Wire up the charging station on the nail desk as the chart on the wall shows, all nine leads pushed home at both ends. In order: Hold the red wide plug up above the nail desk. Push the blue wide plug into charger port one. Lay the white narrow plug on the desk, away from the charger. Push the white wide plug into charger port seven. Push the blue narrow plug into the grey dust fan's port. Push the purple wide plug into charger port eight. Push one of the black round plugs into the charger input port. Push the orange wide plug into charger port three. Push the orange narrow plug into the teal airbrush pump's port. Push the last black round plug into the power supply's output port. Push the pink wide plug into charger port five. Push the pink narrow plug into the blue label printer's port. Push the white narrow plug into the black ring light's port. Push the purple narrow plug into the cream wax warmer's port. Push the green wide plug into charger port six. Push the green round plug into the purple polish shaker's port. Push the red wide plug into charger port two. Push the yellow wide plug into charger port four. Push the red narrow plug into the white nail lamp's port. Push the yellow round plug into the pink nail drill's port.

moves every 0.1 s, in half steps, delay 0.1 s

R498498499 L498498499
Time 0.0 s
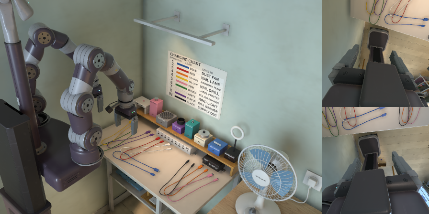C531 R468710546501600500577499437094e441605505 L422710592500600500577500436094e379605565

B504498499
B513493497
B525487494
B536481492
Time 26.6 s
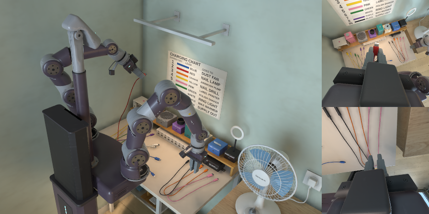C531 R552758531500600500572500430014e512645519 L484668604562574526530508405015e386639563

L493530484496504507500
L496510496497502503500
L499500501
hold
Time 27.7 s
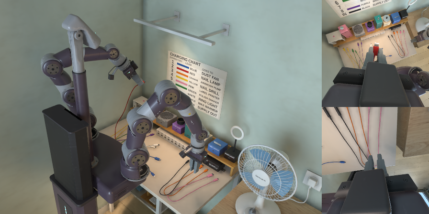C531 R552758531500600500572500430014e512645519 L483676601558578522527506404015e386639564

R488498514501492501500 L486502538501486501500
R478500529504484502500 L474506572500474503500
R468500544507474502500 L465506588500470503500
R459498556508466503500 L458506590501468504500
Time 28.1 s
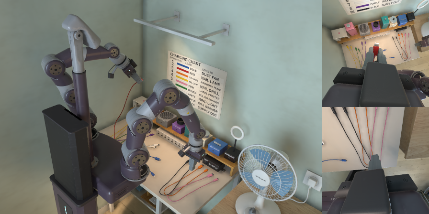C531 R549758535499600502578502437000e511645520 L480677611554579528538506408015e388638561

R452498560510464504500 L451508588501466504500
R448500558511464506500 L446508585501466504500
R446500554511464506500 L439508581501468504500
R444498551510464507500 L433508578500468503500
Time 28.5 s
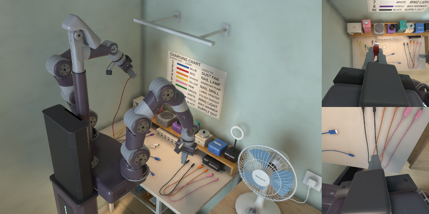C531 R539758548495600508591508460000e508644524 L470678629545581539558507419015e395637557

R438496551510464507500 L426508573498466504500
R435498548510464507500 L429508565498468504500
R430498542508464509500 L454504539500480503500
R426498538508464509500 L481500512
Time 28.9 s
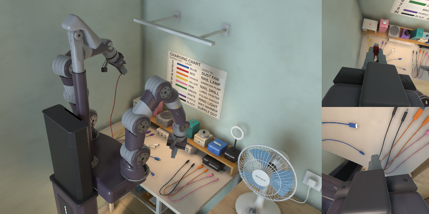C531 R525758558488599511598514486000e503644527 L456680644534582546574506434015e403636556

R419498536508464509500 L496498501
R414500535508464512500
R410504539508464512500
R407510544508464509500
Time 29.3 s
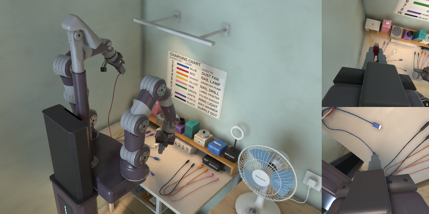C531 R508758566479597511597520514000e498644530 L455680644532582547575507435015e403636556

R405516549511466509500
R407520553513468507500
R408522557514472506500
R410526556514476506500
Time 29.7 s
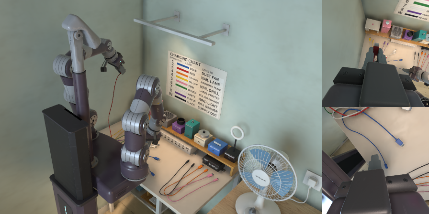C531 R488763578472595511590522539000e493647538 L455680644532582547575508435015e403636556

R407528550515476507500
R406528543515474507500
R403530534514474509500e462536533
R400530526515476510500e461538526 Le499502499
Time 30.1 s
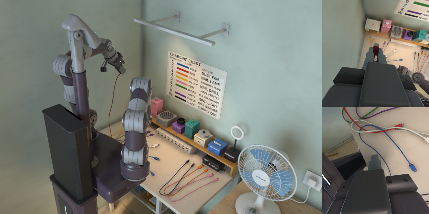C531 R467769588466593514580520557000e485654546 L455680645532582547575507435015e403636556

R409526520514478509500
R422522514511480509500
R442516509507486507500
R463508505506492506500
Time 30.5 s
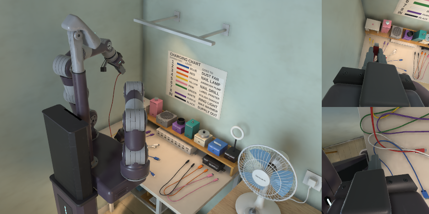C531 R449775592459590515568520570000e477662552 L454680645533582547575507435015e403636556

R483504502504496504500
R496500501
hold
hold
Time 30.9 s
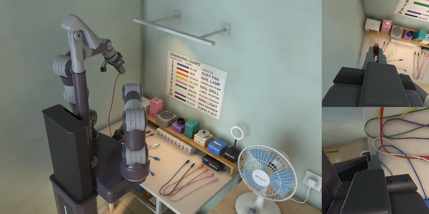C531 R445776593456589516566520573000e475664552 L455680645533582547575507435015e403636556

hold
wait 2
R501498499 L503498497
hold
hold
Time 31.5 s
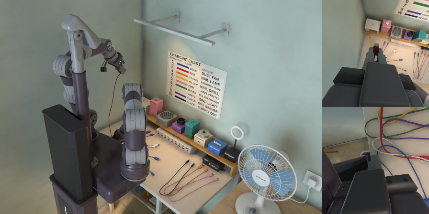C531 R445776593456589516566520573000e475664552 L455680644533582547575507435015e403636556

hold
R488500508506502506500
R476502515511502512500
R467502520518504516500
R463504525519506517500
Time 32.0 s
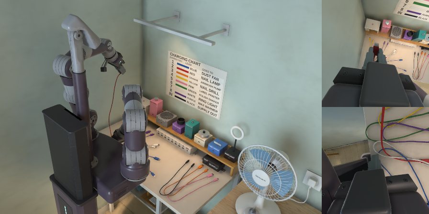C531 R443776595453586520566520573000e475666551 L455680644533582547575507435015e403636557

R468514519515504516500 L502498496
R477524514510504510500
R484532510507502504500 L501498499
R491534505
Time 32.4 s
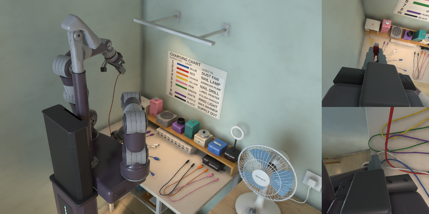C531 R436780599445578530566519573000e474674549 L455680644533582547575507435015e403636556

R496528501
R500518500
R500512500
R501512499
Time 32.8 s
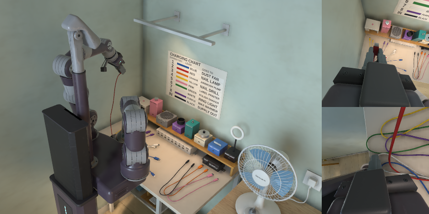C531 R434786600445577531566518573000e473680551 L455680644533582547575507435015e403636556

hold
hold
hold
L501476507506498497500
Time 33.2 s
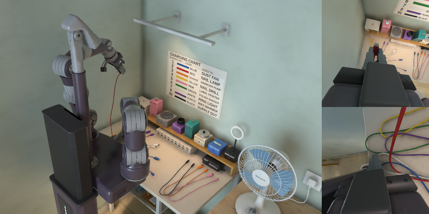C531 R434787601444577532566518573000e473681551 L455680644533582547575507435015e403636556

L500452514512496492500
L498442516513496490500
L500442514514498492500
L500444514514498492500
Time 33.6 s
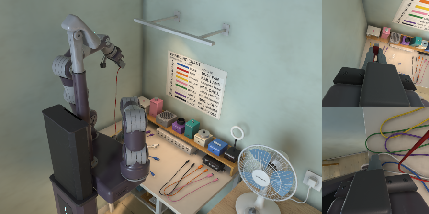C531 R434787601444577532566518573000e473681551 L454670647536576554577508437015e403636555

L498442513513496490500
L496440510514496492500
L494440508514498492500
L494442508514498492500
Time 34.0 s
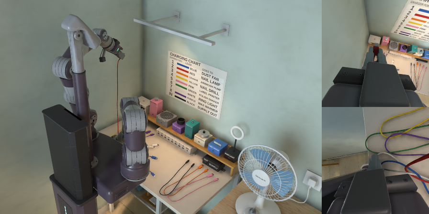C531 R434787601444577532566518573000e473681551 L454658650539568562579509439015e403637554

L494442506514496492500
L494440503514496492500
L493444501514498492500
L496466501
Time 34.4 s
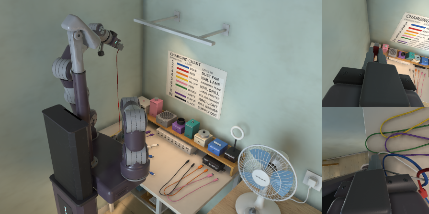C531 R434787601444577532566518573000e473681551 L452645651542559569581510442015e404637552

L500486500504500499500
hold
hold
hold
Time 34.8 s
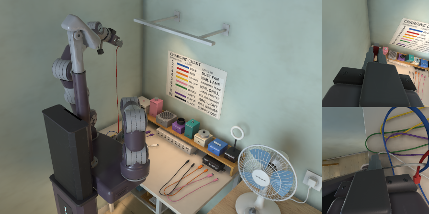C531 R434787601444577532566518573000e473681551 L451642651543556571581511443015e404637551

hold
hold
hold
hold
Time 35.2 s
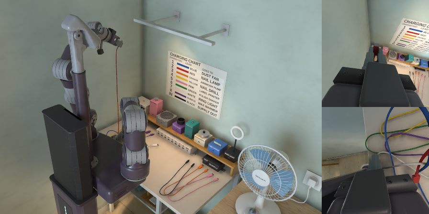C531 R434787601444577532566518573000e473681551 L451642651543556571581511442015e404637551

hold
hold
L497480506504496499500
L491460511507494496500
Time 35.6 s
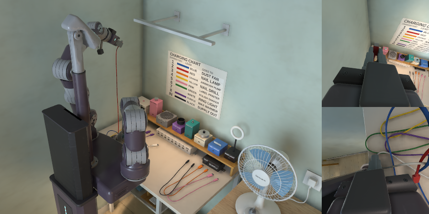C531 R434787601444577532566518573000e473681551 L451642651543556571581511443015e404637551

L490452512510494493500
L490452512510494493500
L490452512510494493500
L488454511510494493500
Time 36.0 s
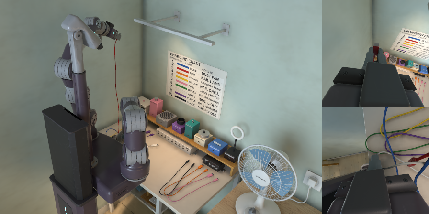C531 R434787601444577532566518573000e473681551 L449632654542549576584510447015e406637553

L490454510511494495500
L488456508511494495500
L493472504
hold
